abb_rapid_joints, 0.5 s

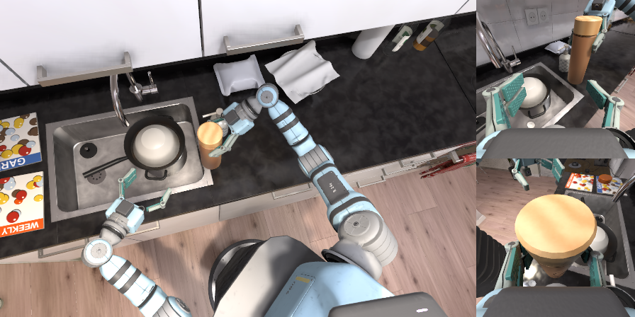R joints 34 34 78 -96 92 118, 494 -240 228, 30 77 -56, 93 -37 -1, 72. L joints 41 -5 66 62 -82 -69, 540 -33 232, 21 -91 -35, -97 -23 -1, 106. Torso joints 502. Camera 260 3 1052, 15 -30 -94, -78 -62 7
T_ROB_R: MoveAbsJ [34.0,33.7,78.0,-96.3,92.5,117.6], vmax, fine, tool0;
T_ROB_R: g_MoveTo 72.3;
T_ROB_L: MoveAbsJ [41.3,-4.7,65.9,62.2,-82.4,-68.8], vmax, fine, tool0;
T_ROB_L: g_MoveTo 106.0;
Set_torso [501.8];

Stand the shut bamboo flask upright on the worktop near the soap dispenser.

T_ROB_R: MoveAbsJ [28.4,38.9,70.3,-91.1,90.3,105.7], vmax, fine, tool0;
T_ROB_R: g_MoveTo 62.5;
T_ROB_L: MoveAbsJ [41.2,-4.6,66.0,62.4,-82.5,-68.8], vmax, fine, tool0;
